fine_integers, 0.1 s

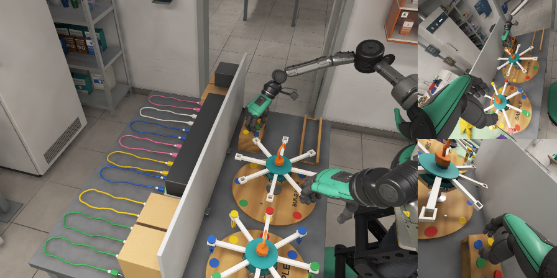R 573 -255 116, 1 0 -100, 58 82 1, 32, tips 15 23 124, 24 70 126, 6 70 125, -10 40 66, -22 39 59. L 335 310 424, 0 0 -100, -76 65 0, 54, tips 15 -13 124, 21 -81 126, 4 -81 125, -12 -82 122, -28 -83 109. Base. Camera 451 790 1023, 22 -70 -68, -96 -29 -1
57313,-25461,11559,9485,29854,110,3158,1486,2342,12449,2351,6986,12555,635,7014,12480,-956,4030,6577,-2164,3894,5915,33462,31027,42435,13053,-28540,-42,5355,1512,-1258,12450,2097,-8130,12563,411,-8097,12537,-1240,-8159,12164,-2773,-8348,10925,0,0,0

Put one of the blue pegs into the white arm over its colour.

57332,-25471,11539,9485,29864,120,3105,1466,2350,12386,2400,6945,12523,633,7033,12486,-957,4032,6586,-2150,3894,5924,37244,27101,42100,10040,-29735,-44,5348,1526,-1230,12450,2092,-8082,12563,416,-8108,12535,-1236,-8178,12166,-2767,-8366,10922,0,-12,-3
